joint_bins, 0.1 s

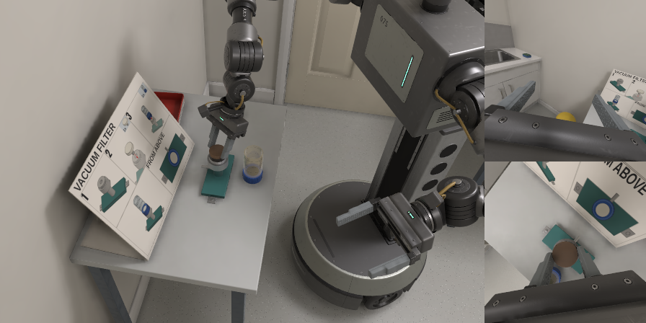R joints 100 9 -110 91 -61 -8 -31, 601 -32 122, 33 14 -93, 40 -92 0, 46. L joints -7 69 43 142 -61 -35 -72, 487 475 364, 98 2 -19, 1 -100 -7, 110. Torso joints 714. Base. Camera 846 814 1133, -22 -60 -77, -94 33 2

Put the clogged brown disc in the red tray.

132 129 130 128 124 132 130 83 128 128 128 128 128 128 128 255 128 128 128 128
